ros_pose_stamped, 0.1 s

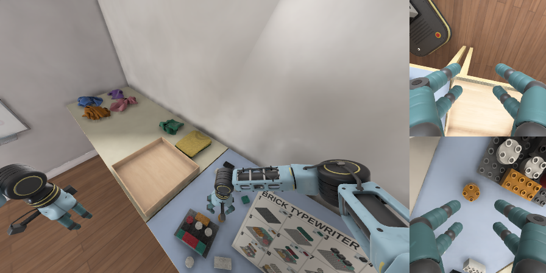R 397 -78 73, -1 1 -100, 8 100 1, 45, tips 18 -31 131, 19 30 131, -19 31 131, -19 -31 131. L 328 420 218, 0 -1 -100, 53 85 -1, 46, tips 18 31 131, 19 -31 131, -19 -31 131, -19 31 131. Base. Camera 137 -1 738, 74 -2 -67, -3 -100 0
right_pose: {position: {x: 0.3970, y: -0.0776, z: 0.0725}, orientation: {x: -0.041, y: -0.999, z: -0.004, w: 0.006}}
right_gripper: {position: 0.0450}
right_thumb: {thumb_x: 0.0182, thumb_y: -0.0308, thumb_z: 0.1312}
right_index: {index_x: 0.0186, index_y: 0.0304, index_z: 0.1307}
right_middle: {middle_x: -0.0186, middle_y: 0.0307, middle_z: 0.1306}
right_ring: {ring_x: -0.0186, ring_y: -0.0310, ring_z: 0.1308}
left_pose: {position: {x: 0.3282, y: 0.4197, z: 0.2182}, orientation: {x: 0.275, y: 0.961, z: -0.003, w: 0.002}}
left_gripper: {position: 0.0458}
left_thumb: {thumb_x: 0.0184, thumb_y: 0.0313, thumb_z: 0.1311}
left_index: {index_x: 0.0186, index_y: -0.0307, index_z: 0.1308}
left_middle: {middle_x: -0.0186, middle_y: -0.0308, middle_z: 0.1311}
left_ring: {ring_x: -0.0186, ring_y: 0.0308, ring_z: 0.1311}
base: {forward: 0.0000, left: 0.0000, turn_left: 0.000}

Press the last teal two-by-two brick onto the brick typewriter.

right_pose: {position: {x: 0.4212, y: -0.1024, z: 0.0691}, orientation: {x: -0.149, y: -0.989, z: -0.004, w: 0.002}}
right_gripper: {position: 0.0456}
right_thumb: {thumb_x: 0.0182, thumb_y: -0.0307, thumb_z: 0.1312}
right_index: {index_x: 0.0186, index_y: 0.0308, index_z: 0.1300}
right_middle: {middle_x: -0.0186, middle_y: 0.0311, middle_z: 0.1307}
right_ring: {ring_x: -0.0186, ring_y: -0.0305, ring_z: 0.1311}
left_pose: {position: {x: 0.3281, y: 0.4199, z: 0.2181}, orientation: {x: 0.275, y: 0.961, z: -0.003, w: 0.002}}
left_thumb: {thumb_x: 0.0184, thumb_y: 0.0315, thumb_z: 0.1311}
left_index: {index_x: 0.0186, index_y: -0.0303, index_z: 0.1310}
left_middle: {middle_x: -0.0186, middle_y: -0.0306, middle_z: 0.1306}
left_ring: {ring_x: -0.0186, ring_y: 0.0306, ring_z: 0.1313}
base: {forward: -0.0001, left: 0.0000, turn_left: 0.000}
